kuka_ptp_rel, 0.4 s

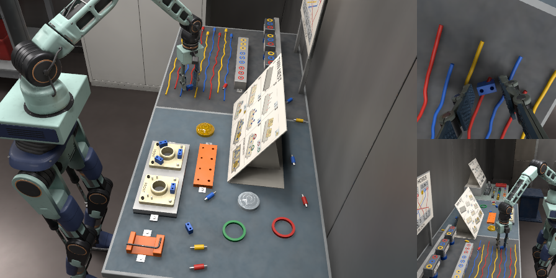R joints -49 56 -2 80 2 44 -80, 426 428 30, 0 -1 -100, -81 -59 1, 43. Torso joints 452. Base. Camera 589 -889 1001, -4 71 -70, 99 9 4

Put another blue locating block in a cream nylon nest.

PTP_REL {A1 0.01, A2 0.11, A3 0.00, A4 -0.13, A5 -0.01, A6 0.06, A7 0.00}
GRIP(10.9)
